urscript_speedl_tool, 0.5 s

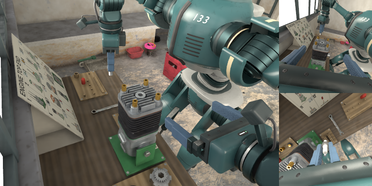R -70 376 600, -1 100 0, -11 0 99, 20. L 131 293 298, -44 26 86, 89 0 46, 110. Base. Camera 1366, 4 63 78, 100 -6 0

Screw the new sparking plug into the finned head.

speedl(in_tool([-0.048, -0.086, -0.041, 0.01, 0.00, -0.71]), a=5) # right
rq_move(220) # right
speedl(in_tool([0.000, 0.000, 0.000, 0.00, 0.00, 0.00]), a=5) # left
rq_move(1) # left
set_base([0.000, 0.000, 0.000])
